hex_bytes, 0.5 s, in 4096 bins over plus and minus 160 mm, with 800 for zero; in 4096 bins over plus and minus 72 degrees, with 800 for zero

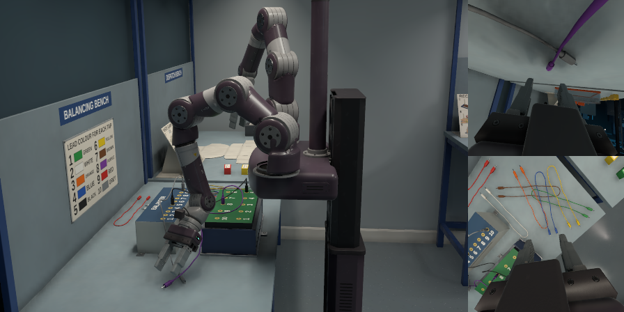R 8 365 2001, -19 97 17, 67 1 74, 50. L -199 641 1290, -42 65 -63, 83 0 -55, 48. Base. Camera 696, 0 24 97, 100 2 0

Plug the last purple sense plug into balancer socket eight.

7FB8047FD80080080078582F81481A8227E8824A9F800800800
